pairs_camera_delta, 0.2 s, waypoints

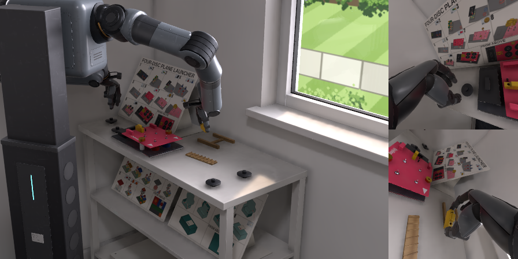R 42 -17 2177, 15 86 48, -20 -45 87, 27, tips 15 16 123, 26 74 125, 6 45 63, -14 42 57. L -341 -107 2360, 0 94 34, -22 33 -92, 28, tips 17 -25 123, 26 -69 124, 6 -70 125, -13 -41 66. Base. Camera 849, 0 -94 -34

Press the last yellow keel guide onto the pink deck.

R: position x=-50 y=-11 z=+27 rotation rx=-1.0 ry=-3.6 rz=-0.3 grip=-15 thumb thumb_x=+5 thumb_y=+20 thumb_z=-4 index index_x=-2 index_y=-20 index_z=-5 middle middle_x=+0 middle_y=+0 middle_z=+0 ring ring_x=+0 ring_y=+0 ring_z=+0 | L: position x=+0 y=+0 z=+0 grip=+1 thumb thumb_x=+0 thumb_y=+0 thumb_z=+0 index index_x=+0 index_y=+0 index_z=+0 middle middle_x=+0 middle_y=+0 middle_z=+0 ring ring_x=+0 ring_y=+0 ring_z=+0 | base forward=+0 left=+0 turn_left=+0.0
